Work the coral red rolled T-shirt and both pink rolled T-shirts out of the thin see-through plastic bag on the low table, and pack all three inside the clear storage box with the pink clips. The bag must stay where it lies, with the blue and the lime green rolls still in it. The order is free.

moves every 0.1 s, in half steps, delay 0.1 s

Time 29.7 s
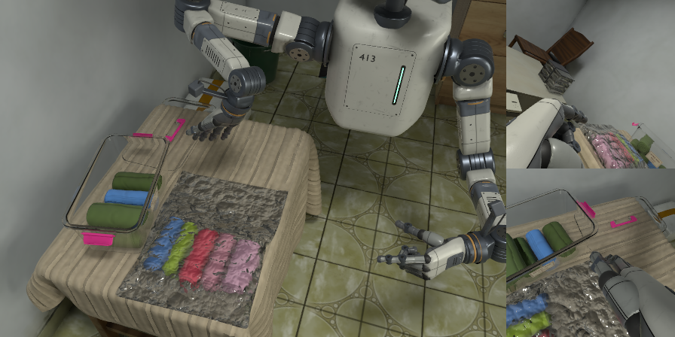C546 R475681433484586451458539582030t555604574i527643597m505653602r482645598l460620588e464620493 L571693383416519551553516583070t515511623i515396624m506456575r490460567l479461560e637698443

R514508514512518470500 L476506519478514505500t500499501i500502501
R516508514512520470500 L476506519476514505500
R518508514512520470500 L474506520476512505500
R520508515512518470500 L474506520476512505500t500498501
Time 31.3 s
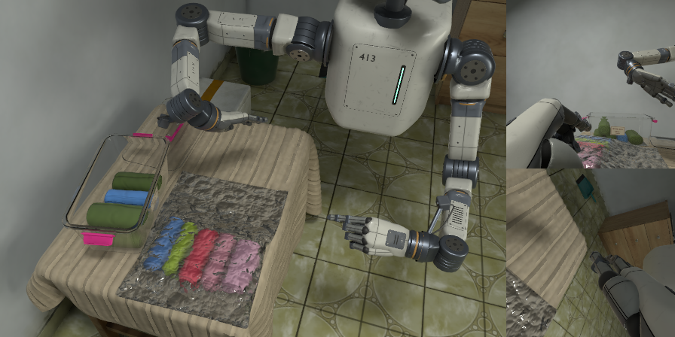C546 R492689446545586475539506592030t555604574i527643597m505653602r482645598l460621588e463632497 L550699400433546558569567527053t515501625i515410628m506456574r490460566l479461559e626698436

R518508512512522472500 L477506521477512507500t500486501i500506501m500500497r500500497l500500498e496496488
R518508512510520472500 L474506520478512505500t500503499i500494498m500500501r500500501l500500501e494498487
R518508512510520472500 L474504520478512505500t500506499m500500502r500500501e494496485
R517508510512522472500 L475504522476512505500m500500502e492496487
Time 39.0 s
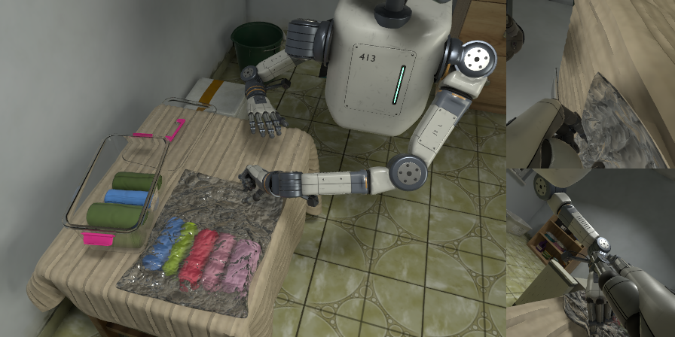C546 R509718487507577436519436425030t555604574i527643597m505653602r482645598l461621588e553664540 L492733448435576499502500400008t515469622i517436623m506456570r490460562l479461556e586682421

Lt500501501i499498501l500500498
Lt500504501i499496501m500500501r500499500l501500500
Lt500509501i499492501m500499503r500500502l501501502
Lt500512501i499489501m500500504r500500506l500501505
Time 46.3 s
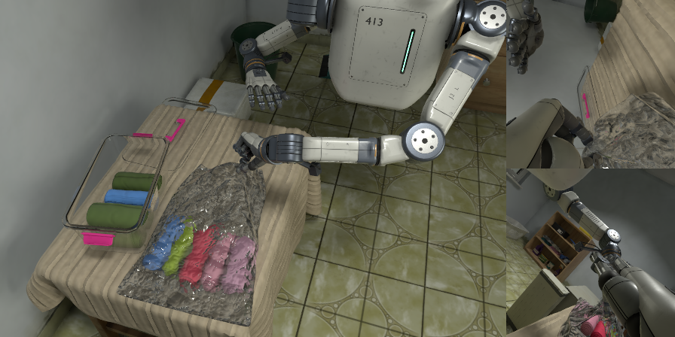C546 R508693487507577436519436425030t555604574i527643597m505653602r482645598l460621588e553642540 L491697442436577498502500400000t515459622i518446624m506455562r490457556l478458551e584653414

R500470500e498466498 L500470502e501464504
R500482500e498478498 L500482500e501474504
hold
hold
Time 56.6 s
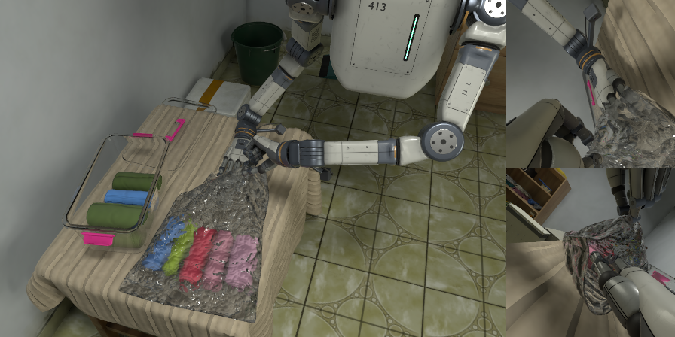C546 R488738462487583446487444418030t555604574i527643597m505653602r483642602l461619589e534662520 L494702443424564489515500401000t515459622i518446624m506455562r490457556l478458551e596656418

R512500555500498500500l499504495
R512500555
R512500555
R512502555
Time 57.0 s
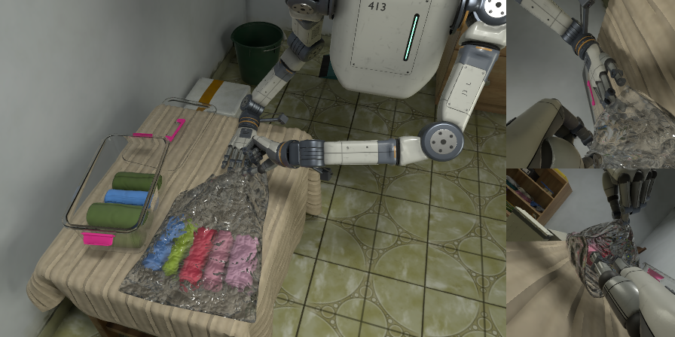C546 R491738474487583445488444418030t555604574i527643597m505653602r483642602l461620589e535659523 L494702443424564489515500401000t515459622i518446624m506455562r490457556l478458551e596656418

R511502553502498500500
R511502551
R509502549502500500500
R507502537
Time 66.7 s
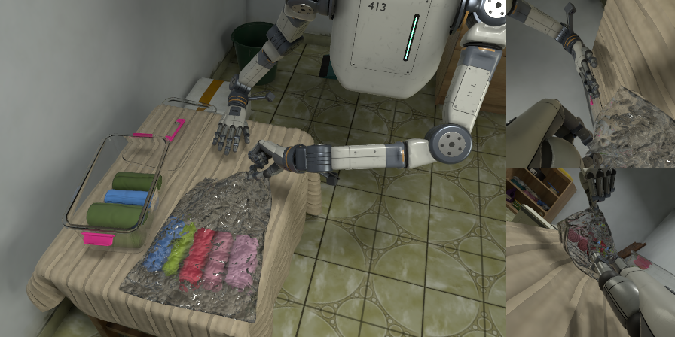C546 R483737497490585448490447416028t555604574i527643596m504650606r483645598l461620588e521656526 L497703440424564489515500401000t515459622i518446624m506455562r490457556l478458551e600656416

R506492469517512494500 L496500503
R504488457523516491500 L494502503
R505486449525520490500 L494502503
R507486447527522490500m500499500 L495500505
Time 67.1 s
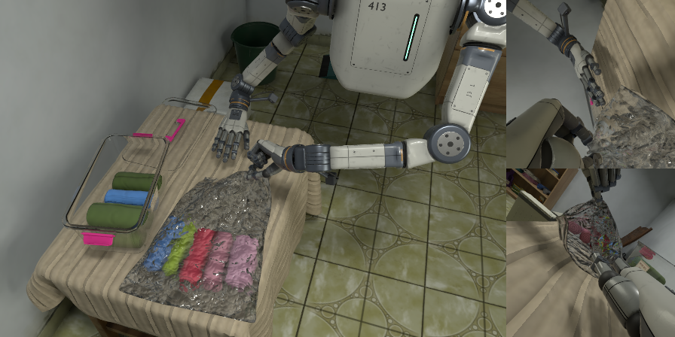C546 R484736491491591460481459411028t555604574i527643596m504650606r483645598l461620588e531652532 L497703440424564489515500401000t515459622i518446624m506455562r490457556l478458551e599656417

R505490451525520492500m500503496 L495500505
R502498457521516493500e488478518 L495500505
R500510470515510494500e477492507 L492500503
R499520480510504497500 L494500503
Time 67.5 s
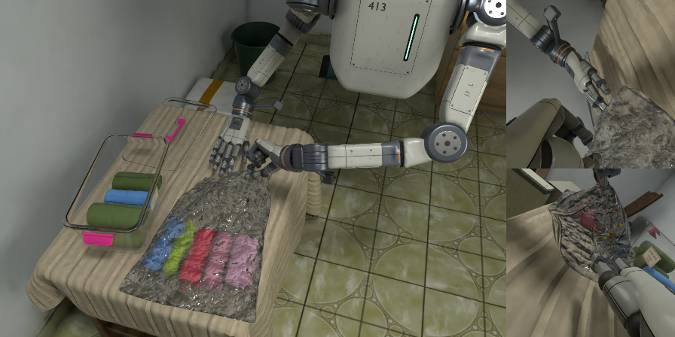C546 R485734481493598479466478408028t555604574i527643596m504649607r483645598l461621588e533645538 L496703441424564489515500401000t515459622i518446624m506455562r490457556l478458551e598656417

R498526486508500499500 L494502503
R496526488506500497500 L495500505
R497520492504500497500 L495500505
R499514494 L494500503
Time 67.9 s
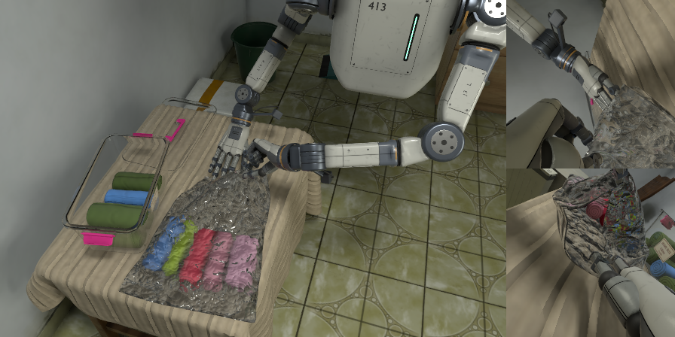C546 R485739478495599486464485408028t555604574i527643596m504650606r483645598l461621588e528647537 L494703442424564489515500401000t515459622i518446624m506455562r490457556l478458551e596656418

R500508498502500500500
Rm500500499 L496500501
Rm500504494
Rm500501498
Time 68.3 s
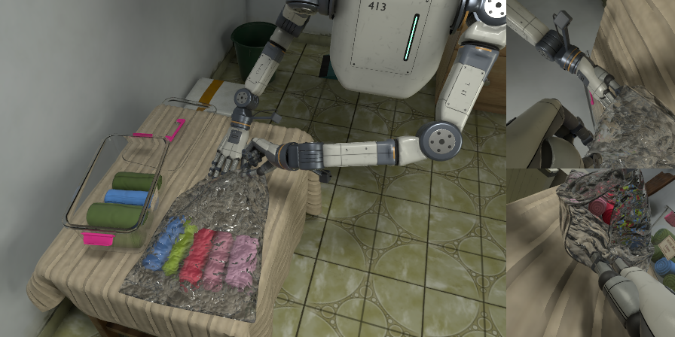C546 R484741477495599487464486408029t555604574i527643596m504651606r483645598l461621588e527648536 L493703442424564489515500401000t515459622i518446624m506455562r490457556l478458551e595656419

Rm500505492
Rm500501496
Rm500502495
Rm500502496
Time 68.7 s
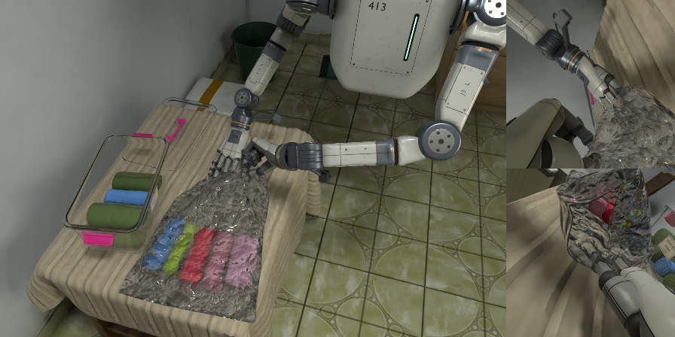C546 R485741477495599487464486408030t555604574i527643596m504652603r483645598l461621588e527648536 L493703443424564489515500401000t515459622i518446624m506455562r490457556l478458551e595656419

Rm500501499
hold
Rm500499502
Rl500499500
hold
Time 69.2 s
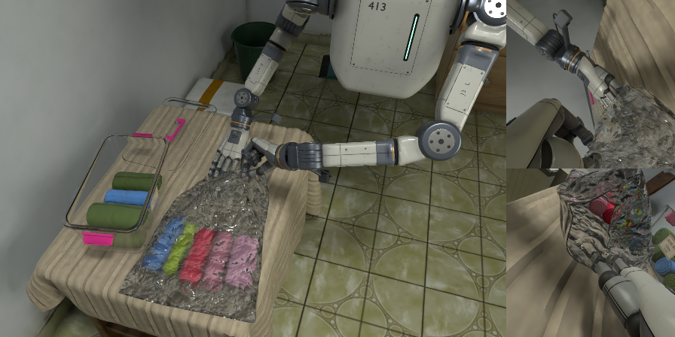C546 R484741477496599487464486408030t555604574i527643596m504653601r483645598l461621588e526648536 L493703442424564489515500401000t515459622i518446624m506455562r490457556l478458551e595656419

R500502500l499502497
R500504500l499504495
hold
R500502500
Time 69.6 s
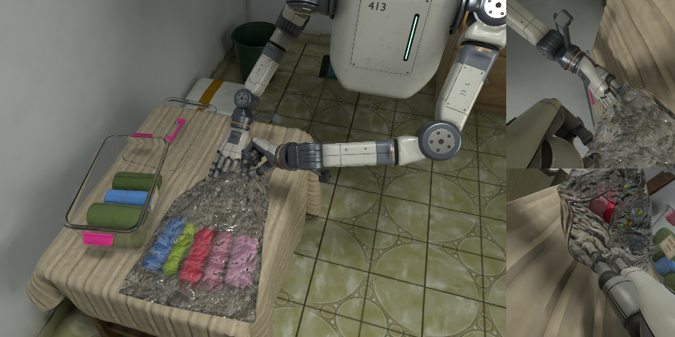C546 R484742477496599487464486408030t555604574i527643596m504653601r483645598l461620589e527648535 L493703442424564489515500401000t515459622i518446624m506455562r490457556l478458551e595656419

R498504500
R496504501
R490502503
R485502508m500499501
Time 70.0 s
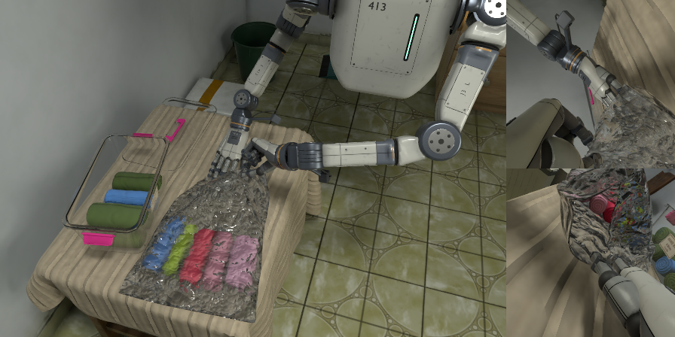C546 R484742477495599487464486408030t555604574i527643596m505654601r483645598l461620589e526649535 L493703442424564489515500401000t515459622i518446624m506455562r490457556l478458551e595656419

R479502511
R476502513m499499502
R474502514
R474502514
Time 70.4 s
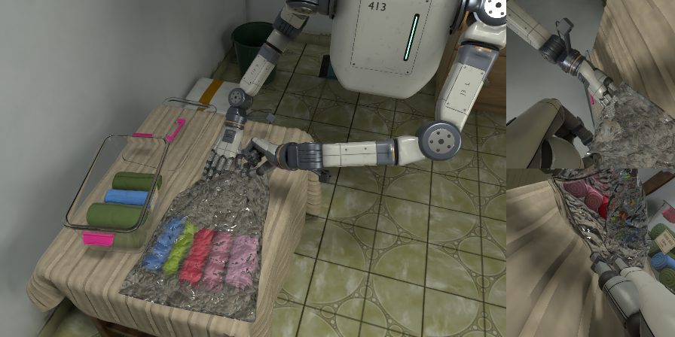C546 R479742480495599487464486408031t555604574i527643596m506655600r483645598l461620588e525649534 L493703442424564489515500401000t515459622i518446624m506455562r490457556l478458551e595656419

R476502513502502500500m497498503
R476502513m497497503
R476502515m497498502
R474502516m497497503r499500500
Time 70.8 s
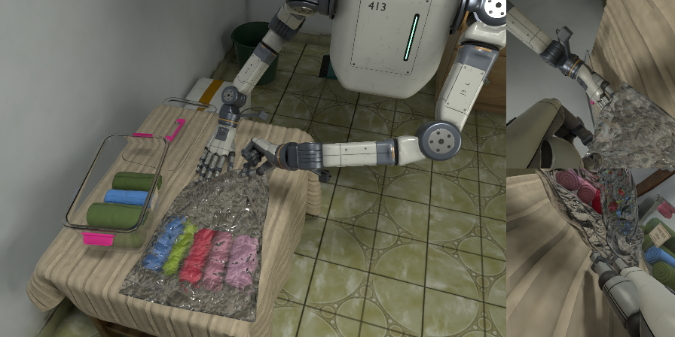C546 R474742482495599487464486408031t555604574i527643596m505655601r483645598l461620588e522650534 L493703442424564489515500401000t515459622i518446624m506455562r490457556l478458551e595656419

R474502514
R474502514m498497504
R476502513
R476502513m498496504
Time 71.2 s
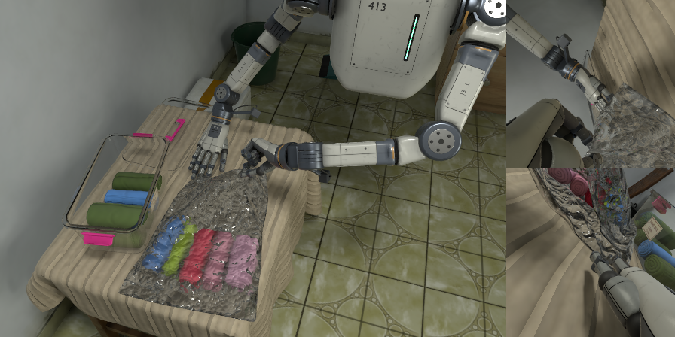C546 R469742485495599487464486408031t555604574i527643596m505655601r482645597l461621588e519650533 L493703442424564489515500401000t515459622i518446624m506455562r490457556l478458551e595656419

R479502511
R485502508m498497503
R493502505m497496503
R497502505
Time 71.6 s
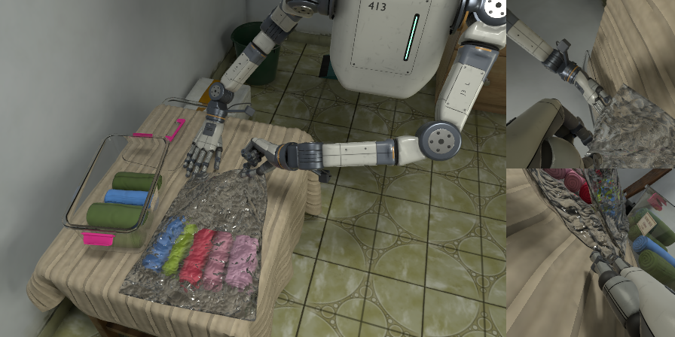C546 R465742487495599487464486408030t555604574i527643596m505654601r482645597l461621588e516651532 L493703442424564489515500401000t515459622i518446624m506455562r490457556l478458551e595656419

hold
Rm497497504
Rm497496505
Rm497496505
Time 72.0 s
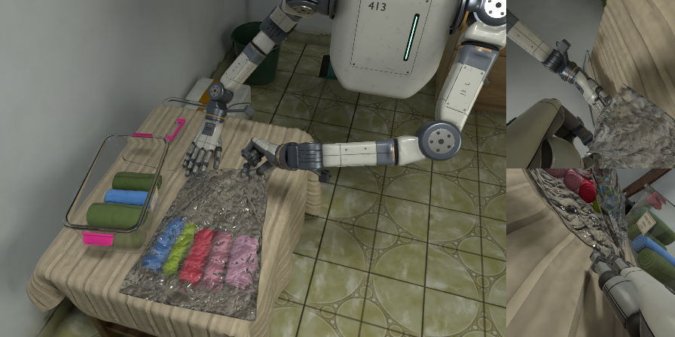C546 R465742487495599487464486408030t555604574i527643596m504654601r482645597l461621588e516651532 L493703442424564489515500401000t515459622i518446624m506455562r490457556l478458551e595656419

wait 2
R500500500
R500498502
R501494510502500500500
R504492518500500500500m499497503l500499500
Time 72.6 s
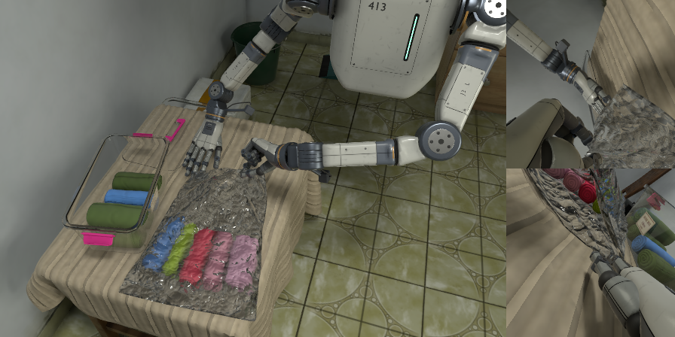C546 R465742488495599487464486408030t555604574i527643596m503652603r482645597l460621588e516650532 L493703442424564489515500401000t515459622i518446624m506455562r490457556l478458551e595656419

R512492527498500500500m499498502
R517494534496500503500m501500500l500502497
R519494536492498503500m502503498l499504495
R525496533488494504500m502503497 L502498500
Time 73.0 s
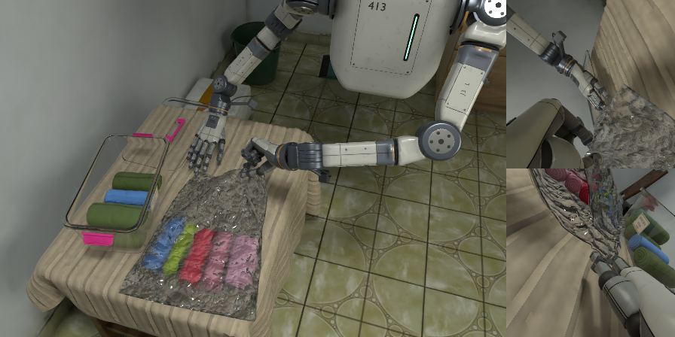C546 R467740494494599485465484408029t555604574i527643596m503651605r482645597l461619590e520649534 L493703442424564489515500401000t515459622i518446624m506455562r490457556l478458551e595656419

R530498526484490504500 L502496500
R532498514481486507500 L502496500
R535496503475484510500m500499500 L502496500
R538496499473482510500m500499500 L502494500
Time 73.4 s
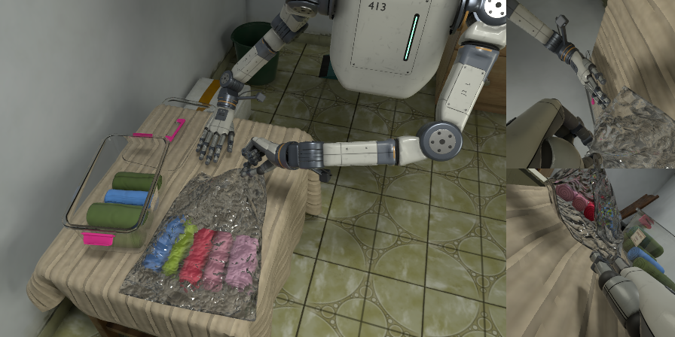C546 R474739498491596472474471408028t555604574i527643596m504650606r482645597l461620589e524651533 L493703442424564489515500401000t515459622i518446624m506455562r490457556l478458551e596656418

R538496497473482508500m500504495 L502492500
R534496497475482508500 L502492500
R526498498481486507500 L502494500
R516500498486492504500 L502494500
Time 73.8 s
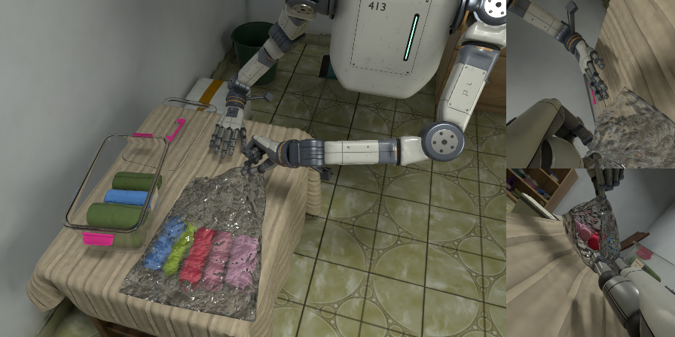C546 R481738497490587452488452413028t555604574i527643596m504650606r482645597l461620588e522655528 L494701442424564489515500401000t515459622i518446624m506455562r490457556l478458551e596655417

R508500499 L502492500
Rm500499500 L502494500
Rm500503496 L502496500
R500500500500500500500
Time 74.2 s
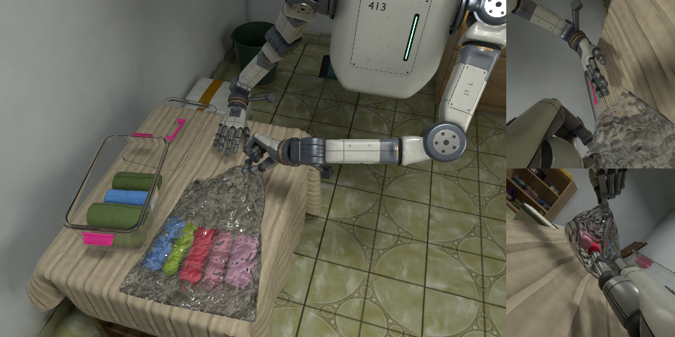C546 R483738497490585448490448415028t555604574i527643596m504649608r482645597l460620588e520657525 L494700442424564489515500401000t515459622i518446624m506455562r490457556l478458551e597655417

L500498500
hold
hold
hold
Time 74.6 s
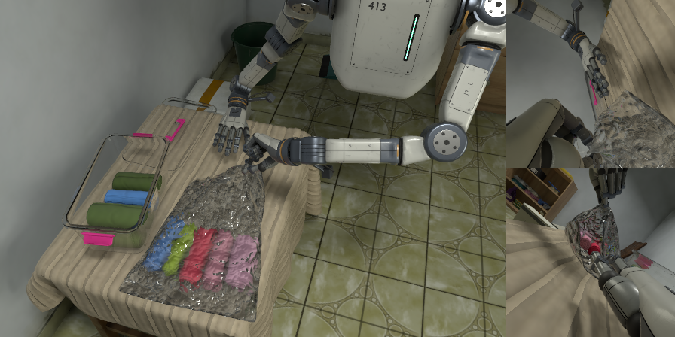C546 R483738497490585448490448415028t555604574i527643596m504650606r482645597l460621588e520657525 L494699442424564489515500401000t515459622i518446624m506455562r490457556l478458551e597655416

Rm500499500
Rm500503496
hold
hold
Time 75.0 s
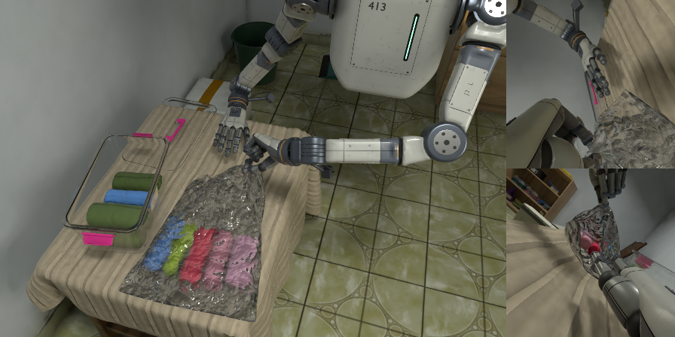C546 R483738497490585448490448415028t555604574i527643596m504649607r482645597l460621588e520657525 L494699442424564489515500401000t515459622i518446624m506455562r490457556l478458551e597655416

hold
hold
hold
hold
hold
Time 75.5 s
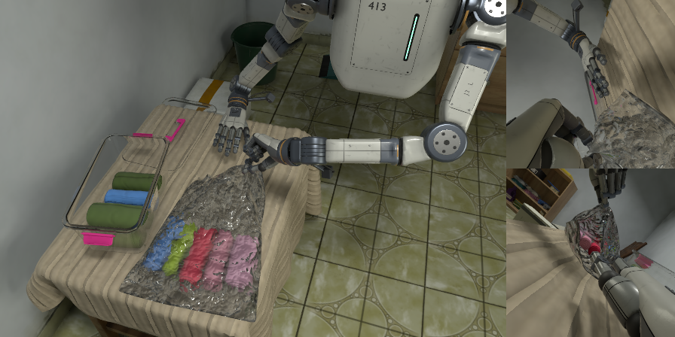C546 R483738497490585448490448415028t555604574i527643596m504650606r482645597l460621588e520657525 L494699442424564489515500401000t515459622i518446624m506455562r490457556l478458551e597655416

hold
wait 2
Rl500499500
hold
Rl500502497
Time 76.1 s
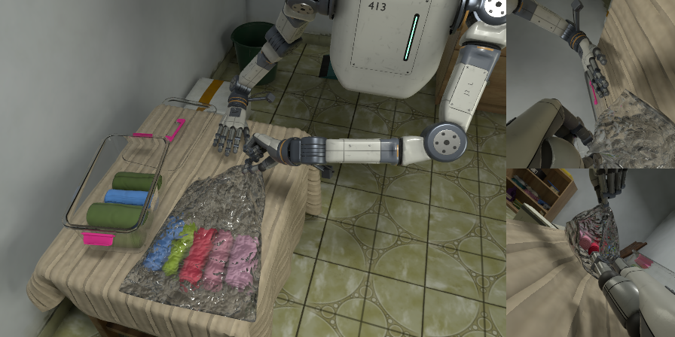C546 R483738497490585448490448415028t555604574i527643596m504650606r482645597l461619590e520657525 L494699442424564489515500401000t515459622i518446624m506455562r490457556l478458551e597655416

Rl499504495
hold
hold
R505500495501500496500 L502500500
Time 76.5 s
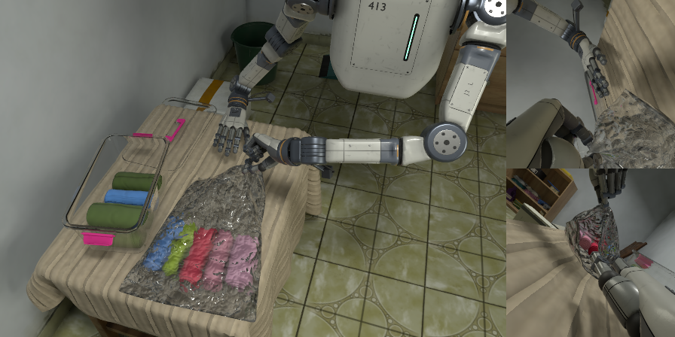C546 R483738497490585448490448415028t555604574i527643596m504650606r482645597l461620589e520657525 L494699442424564489515500401000t515459622i518446624m506455562r490457556l478458551e597655416

R511500492501500490500
R520502487502502482500 L504504497
R530504480502502473500 L506506497
R537504475504502467500 L508504497
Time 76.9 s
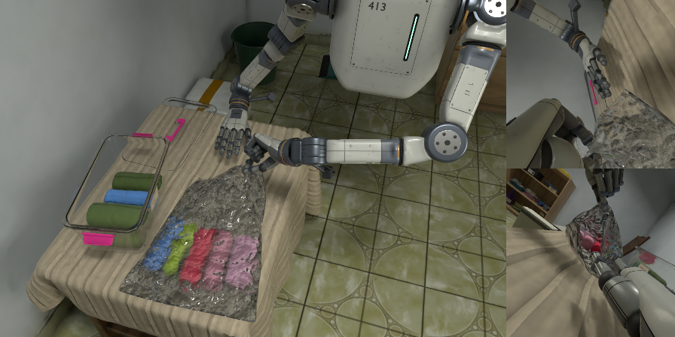C546 R486738495498586450484450415028t555604574i527643596m504650606r482645597l460620589e522656527 L495700442424564489515500401000t515459622i518446624m506455562r490457556l478458551e597655416

R537502475503502465500 L508504497
R537502475503502465500 L508506497
R535504473504502467500 L508506497
R528504472502502473500 L508504499
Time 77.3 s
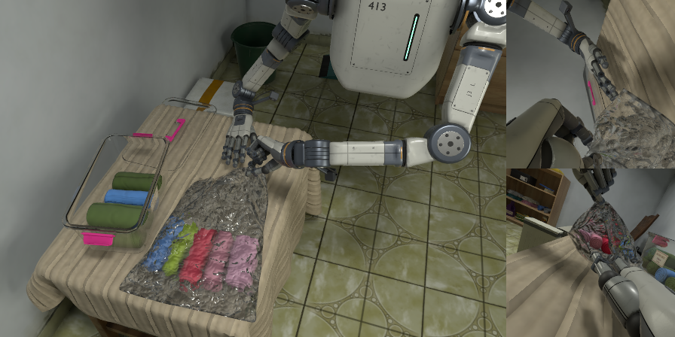C546 R495739489520585452471458414028t555604574i527643596m504650606r482645597l460620588e525655529 L497701441424564489515500401000t515459622i518446624m506455562r490457556l478458551e599656416

R518502469501502480500 L508504497
R508502467500502488500e507508493 L506506497
R499502464 L506504497
R493500465 L506502499
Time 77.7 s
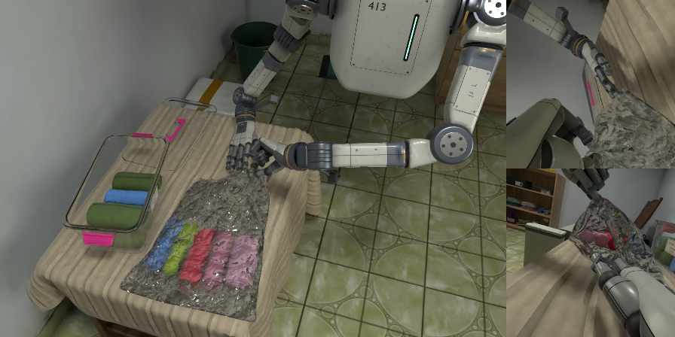C546 R499739482530583453465463414028t555604574i527643596m504650606r482645597l460620588e526655528 L498702441424564489515500401000t515459622i518446624m506455562r490457556l478458551e600656416

R493500463 L504502499
R491500463
R491500463498500502500
R491500465
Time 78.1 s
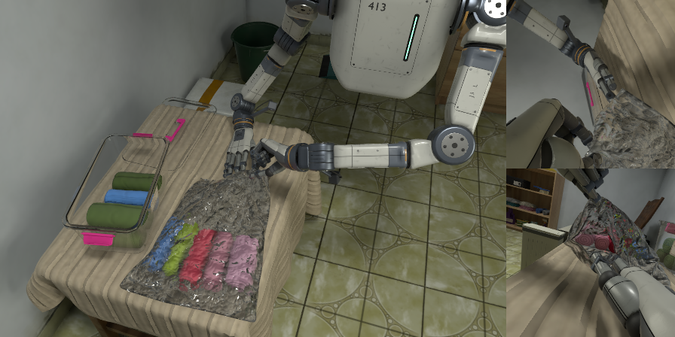C546 R497740474530583452465463414028t555604574i527643596m504650606r482645597l460621588e526657527 L499702441424564489515500401000t515459622i518446624m506455562r490457556l478458551e601657416

R493502465
R491500465
R491500467498502502500
R494500475
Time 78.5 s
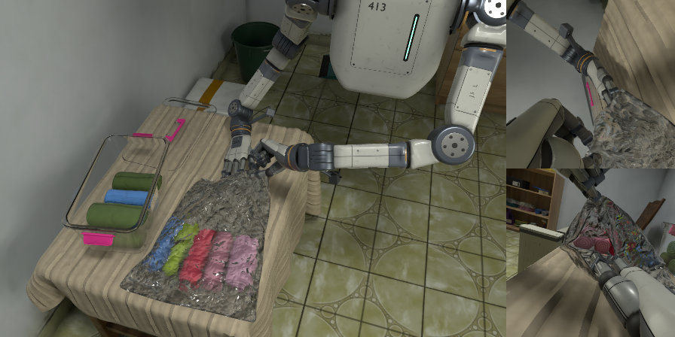C546 R495740467529583452465462414028t555604574i527643596m504650606r482645597l460621588e525658525 L499702441424564489515500401000t515459622i518446624m506455562r490457556l478458551e601656416

R498500482
hold
hold
R500500500
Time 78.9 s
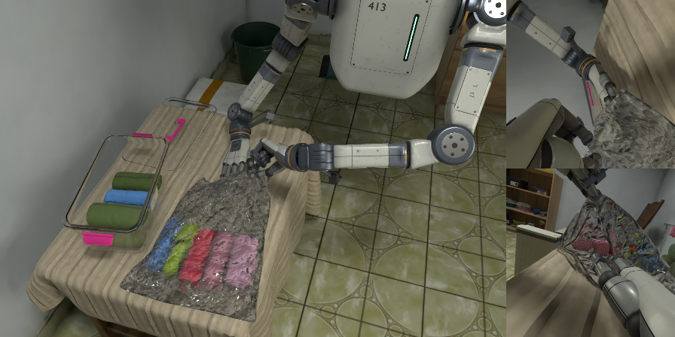C546 R495740463528583451465461415028t555604574i527643596m504650606r482645597l460621588e524659523 L499702441424564489515500401000t515459622i518446624m506455562r490457556l478458551e601656416

Rm500499500
Rm500503496
R503500506m500504495
R506498511500500498500
R511496519499500496500l500499500
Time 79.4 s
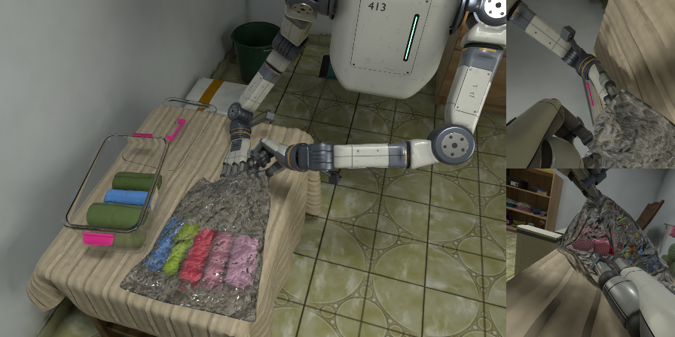C546 R495740464528583451465461415028t555604574i527643596m504650607r482645597l460621588e525659524 L499702441424564489515500401000t515459622i518446624m506455562r490457556l478458551e601656416

R513494520499500494500
R515494520499500492500l500502497
R516494516499500490500
R519492507498500486500l499504495
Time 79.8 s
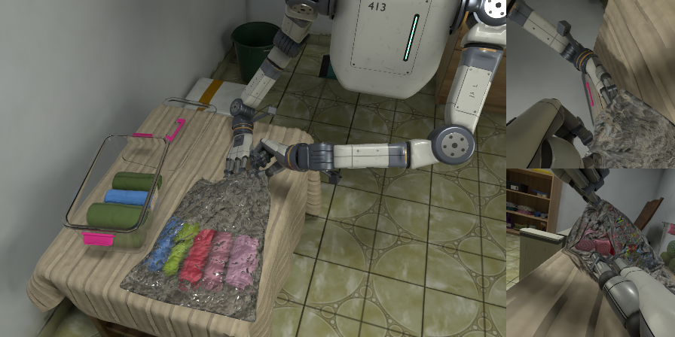C546 R498738468532581451463463415028t555604574i527643596m504650606r482645597l461619590e525658526 L499702441424564489515500401000t515459622i518446624m506455562r490457556l478458551e601656416

R520490499498500484500
R520492495498500482500
R520492495498500482500
R520490495498500482500
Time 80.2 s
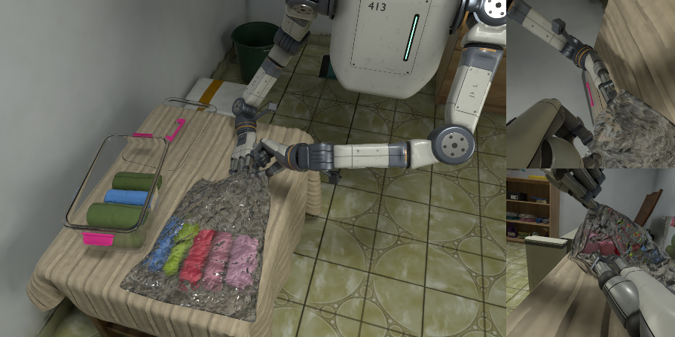C546 R503736468541576449459466416028t555604574i527643596m504650606r482645597l460620589e526657527 L499702441424564489515500401000t515459622i518446624m506455562r490457556l478458551e601656416

R520490495498500482500
R517492490496500484500
R510496484497500490500
R501498478499500494500
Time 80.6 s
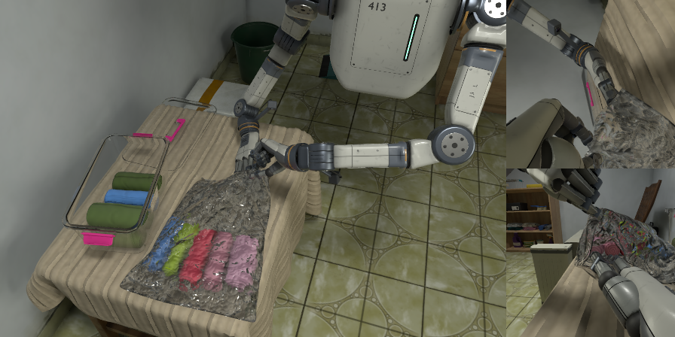C546 R507734467550569448455469416028t555604574i527643596m504650606r482645597l460620589e525656527 L499702441424564489515500401000t515459622i518446624m506455562r490457556l478458551e601656416

R496498472500500498500e503508490
R494498469
R491500465500502502500
R489500463
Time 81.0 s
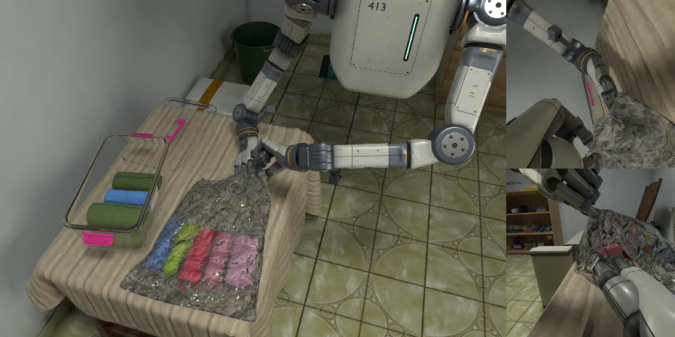C546 R506734460551568447454470416028t555604574i527643596m504650606r482645597l460620589e525658525 L499702441424564489515500401000t515459622i518446624m506455562r490457556l478458551e601656416

R491500463
R491500463498500502500
R491500465
R492498471
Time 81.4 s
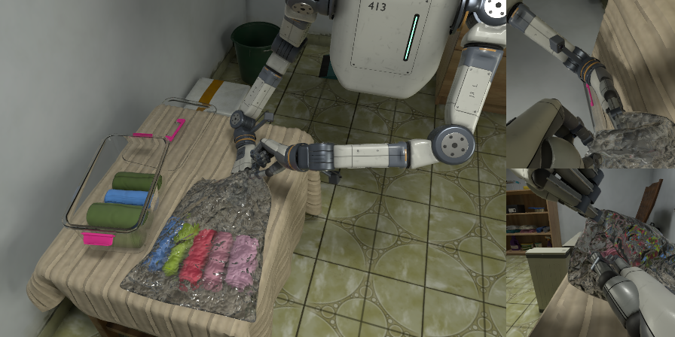C546 R504734452550569447454469417028t555604574i527643596m504650606r482645597l460620588e524660522 L499702441424564489515500401000t515459622i518446624m506455562r490457556l478458551e601656416

R495498478
R496500488
hold
R500500500500502500500
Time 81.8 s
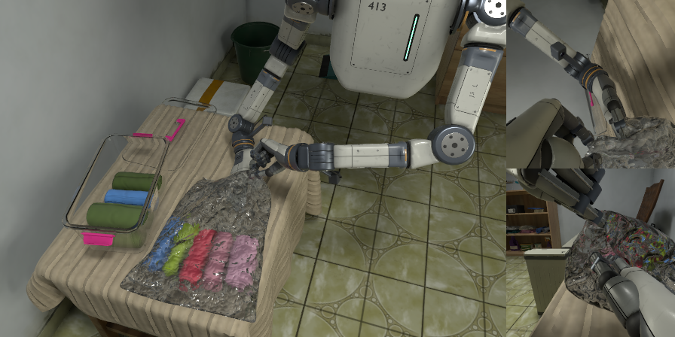C546 R503734448550569447454469417028t555604574i527643596m504650606r482645597l460620588e522661521 L499702441424564489515500401000t515459622i518446624m506455562r490457556l478458551e601656416

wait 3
Rl500502497
hold
Rm500499500
Rm500503496
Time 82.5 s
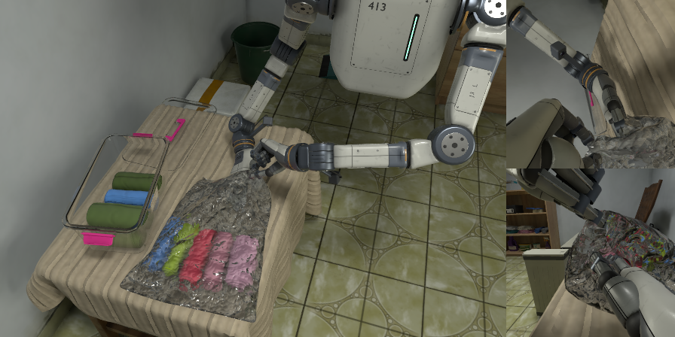C546 R503734448549569446453469417028t555604574i527643596m504650606r482645597l461620588e523661521 L499702441424564489515500401000t515459622i518446624m506455562r490457556l478458551e601656416

hold
hold
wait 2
R496500503501500504500
R493502505501500510500
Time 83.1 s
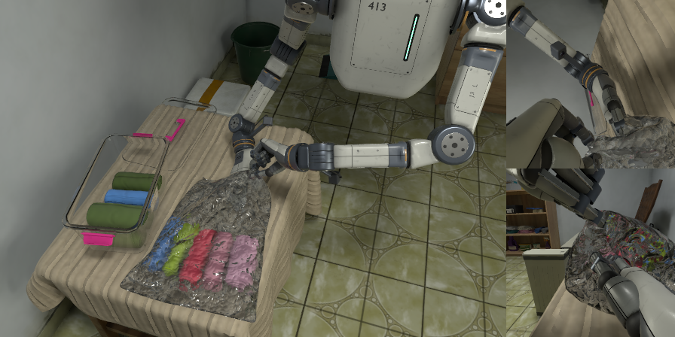C546 R503734448549569446453468417028t555604574i527643596m504650607r482645597l461620588e523661521 L499702441424564489515500401000t515459622i518446624m506455562r490457556l478458551e601656416

R487502508502500514500
R483502508502500518500
R483504510503500520500
R483504510503502520500
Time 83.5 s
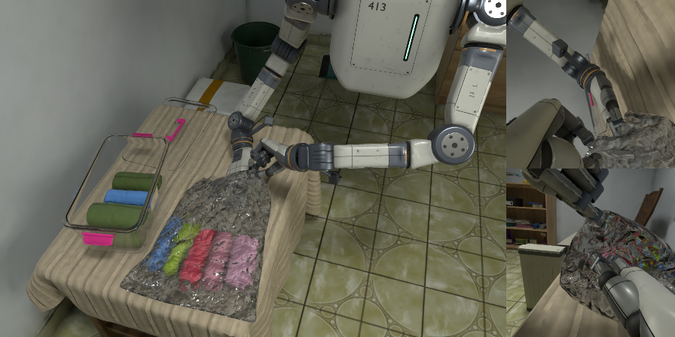C546 R500734450541575447457465417028t555604574i527643596m504650606r482645597l461620588e523660522 L499702441424564489515500401000t515459622i518446624m506455562r490457556l478458551e601656416

R483504510502502518500
R483504510502500518500
R481504511503500520500e499494508
R483502508503500520500
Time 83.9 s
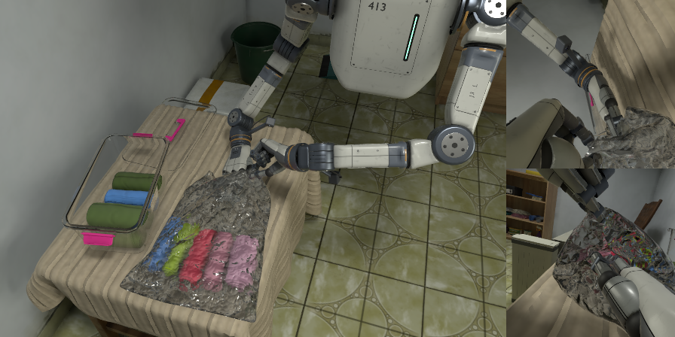C546 R495736452529581449462460416028t555604574i527643596m504650606r482645597l461621588e525660523 L499702441424564489515500401000t515459622i518446624m506455562r490457556l478458551e601656416

R483502508502500518500
R481504511503502520500
R483506510505502520500
R483504510504500518500
